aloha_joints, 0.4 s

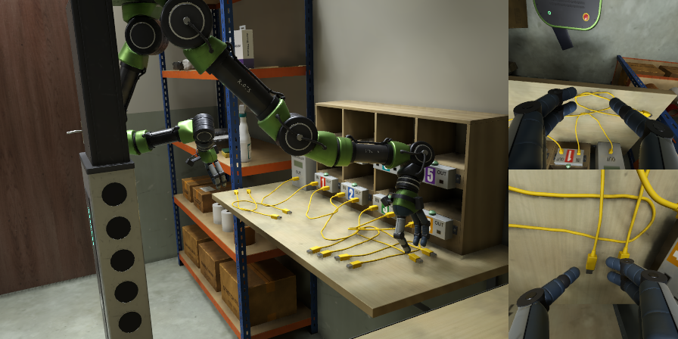R joints 17 36 46 -25 -109 -29, 596 -440 906, 10 -15 -98, 97 22 7, 38, tips 0 -28 145, 12 26 146, -12 27 146. L joints -28 -35 135 -43 -104 -66, 283 218 978, 27 0 -96, 0 100 0, 46, tips 0 32 145, 12 -32 146, -12 -31 146. Torso joints 755. Base. Camera -244 -1295 1402, 40 89 -23, 91 -42 -5
[-0.481, -0.610, 2.364, -0.758, -1.820, -1.155, 0.37, 0.000, 0.032, 0.145, 0.012, -0.032, 0.146, -0.012, -0.031, 0.146, 0.295, 0.631, 0.800, -0.439, -1.908, -0.499, 0.30, 0.000, -0.028, 0.145, 0.012, 0.026, 0.146, -0.012, 0.027, 0.146, 0.755, 0.000, 0.000, 0.000]

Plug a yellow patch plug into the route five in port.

[-0.482, -0.611, 2.364, -0.758, -1.820, -1.154, 0.37, 0.000, 0.033, 0.145, 0.012, -0.032, 0.146, -0.012, -0.031, 0.146, 0.296, 0.688, 0.618, -0.423, -1.802, -0.450, 0.20, 0.000, -0.022, 0.145, 0.012, 0.018, 0.146, -0.012, 0.021, 0.146, 0.755, 0.000, 0.000, 0.000]
